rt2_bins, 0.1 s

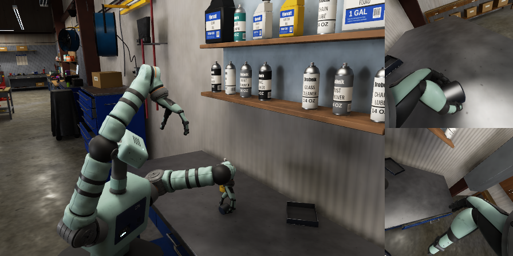R 327 26 554, -7 0 -100, 100 0 -7, 81, tips 13 -10 103, 18 89 104, 3 90 105. L 324 480 29, -34 -31 -89, -90 39 21, 41, tips 13 -13 105, 17 -67 105, 3 -66 105. Camera 885 -862 808, -47 85 -23, 88 47 -3

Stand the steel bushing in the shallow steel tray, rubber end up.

0 128 128 128 128 128 128 0 128 128 128 128 128 128 128 128 128 127 126 128 139 124 119 174 128 128 128 128 128 128 128 128 128
